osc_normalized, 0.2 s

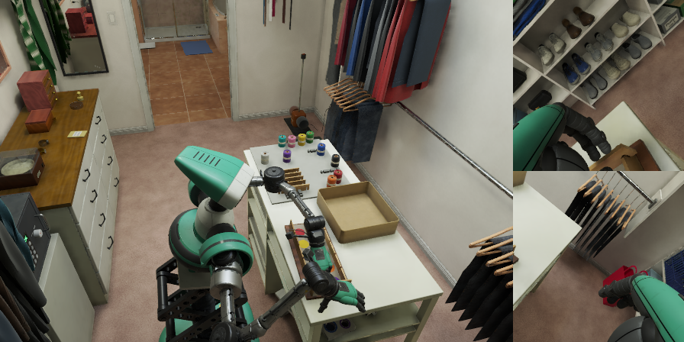R 378 -491 284, 0 0 -100, 100 0 0, 96, tips 15 -12 123, 21 106 124, 4 106 125, -13 107 122, -28 104 102. L 413 -249 101, 5 3 -100, 8 100 3, 13, tips 15 -33 124, 24 -61 126, 6 -61 125, -10 -40 63, -21 -38 57. Base. Camera -29 -1063 1293, 19 78 -60, 97 -24 0

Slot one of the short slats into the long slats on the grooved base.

[0.000, 0.000, 0.000, 0.000, 0.000, 0.000, -1.00, 0.000, 0.000, 0.000, 0.000, 0.000, 0.000, 0.000, 0.000, 0.000, 0.000, 0.000, 0.000, 0.000, 0.000, 0.000, -0.020, 0.007, -0.038, 0.013, 0.027, -0.003, 0.74, 0.000, 0.000, 0.000, 0.000, 0.000, 0.000, 0.000, 0.000, 0.000, 0.000, 0.000, 0.007, 0.000, 0.000, 0.000, 0.000, 0.000, 0.000]
